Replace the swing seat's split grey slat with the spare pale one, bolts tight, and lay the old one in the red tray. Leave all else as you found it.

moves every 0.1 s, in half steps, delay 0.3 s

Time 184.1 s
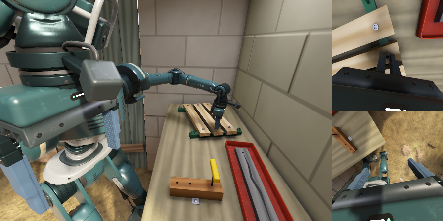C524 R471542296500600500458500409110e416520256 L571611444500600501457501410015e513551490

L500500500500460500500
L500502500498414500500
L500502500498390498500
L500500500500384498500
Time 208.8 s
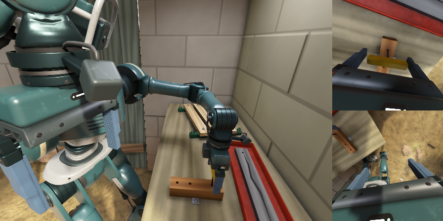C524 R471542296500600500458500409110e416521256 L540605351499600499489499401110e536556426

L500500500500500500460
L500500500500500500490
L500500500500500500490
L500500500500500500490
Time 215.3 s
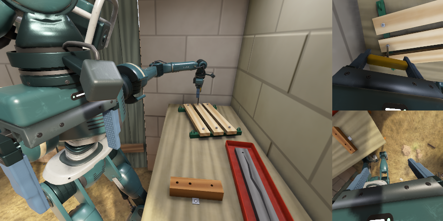C524 R471542296500600500458499409110e416520256 L559591528504599511470512405089e485543506

L502502504483524507500
L502502506485548509500
L502502504489570507500
L502504504494586506500
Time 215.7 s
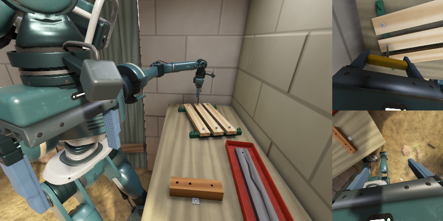C524 R471542296500600499458499409110e416520256 L560591529503600506467507406089e486543506

L502504502496596504500
L502504502496600502500
L500504500498596502500
L500506500498582500500
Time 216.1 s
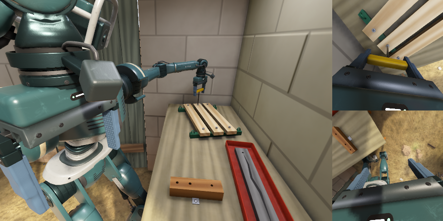C524 R471542296500600500458500409110e416520256 L560591530501600500422501437089e490544504

L500506500498552500500
hold
hold
hold
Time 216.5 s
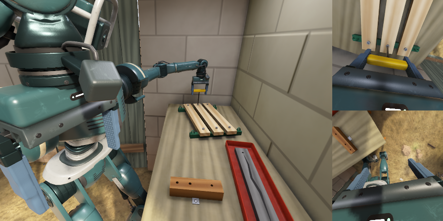C524 R471542296500600500458500409110e416520256 L560591530500600500400500492089e491544504

L500498500500548500500
L500498500498596500500
L500498500498606500500
L502498498500594500500
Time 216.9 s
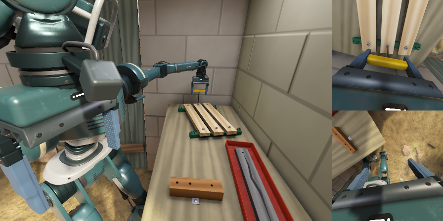C524 R471542296500600500458500409110e416520256 L560592531500600499400500504089e491544504

L502498498500578500500
L500498498500564500500
L500498500498558500500
L500498500498556500500
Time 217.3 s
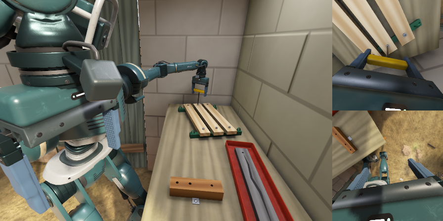C524 R471542296500600499458499409110e416520256 L560592531500600499429500570089e491544504

L500498498498556500500
L500498498500556500500
L500498498500554500500
L500498498498554500500
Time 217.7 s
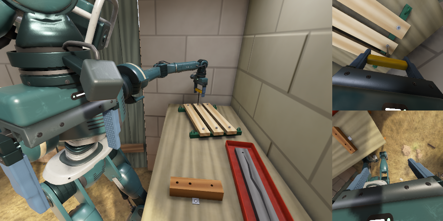C524 R471542296500600499458499409110e416520256 L561592531500600499465501594089e491544504

L500498500498556500500
L500498498498556500500
L500496498498556500500
L500496498498556500500
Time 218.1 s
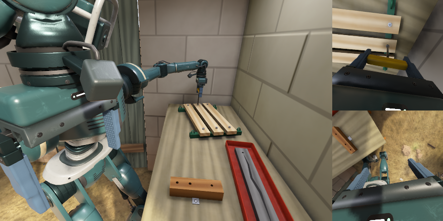C524 R471542296500600499458499409110e416520256 L561592530500600500506500600089e491543504

L500496498498554500500
L500496498498554500500
L500496498498556500500
L500496498498556500500
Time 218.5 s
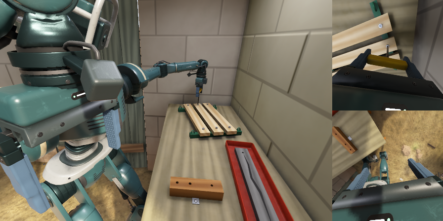C524 R471542296500600499458499409110e416520256 L561592530500600500546500589089e491543504

L500496498498556500500
L500496498498554500500
L500498498498554500500
L500498498498556500500
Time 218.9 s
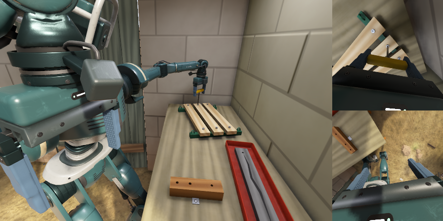C524 R471542296500600499458499409110e416520256 L561592530500600500575500566089e491543504

L500498498498558500500
L500498498498556500500
L500498498500542500500
L500498498500530500500
